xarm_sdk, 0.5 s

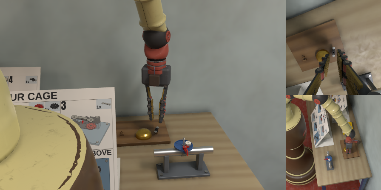R 650 -31 91, 0 0 -100, 19 -98 0, 21. Camera -101 -314 516, 84 37 -40, 40 -92 -2
arm.set_servo_cartesian([649.8, -31.4, 90.9, -179.9, 0.0, 10.8])
arm.set_gripper_position(137)

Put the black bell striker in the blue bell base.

arm.set_servo_cartesian([649.4, -31.5, 82.5, -179.9, 0.0, 8.1])
